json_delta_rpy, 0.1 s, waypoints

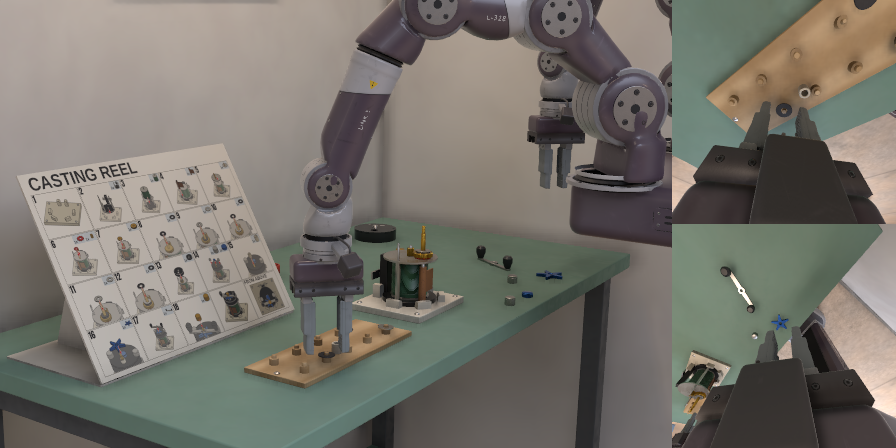R 325 -240 1022, -1 0 -100, -71 -71 0, 23. L 360 456 886, -1 -1 -100, -71 -71 1, 38. Base. Camera -420 1584 1348, 55 -81 -21, -83 -56 1

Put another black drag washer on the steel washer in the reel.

{"right": {"position": {"x": -0.1, "y": -0.6, "z": -0.2}}, "left": {"position": {"x": 0.0, "y": 0.0, "z": -8.0}, "rotation": {"roll": 0.5, "pitch": -0.3, "yaw": 0.1}}, "base": {"forward": 0.1, "left": 0.2, "turn_left": 0.0}}
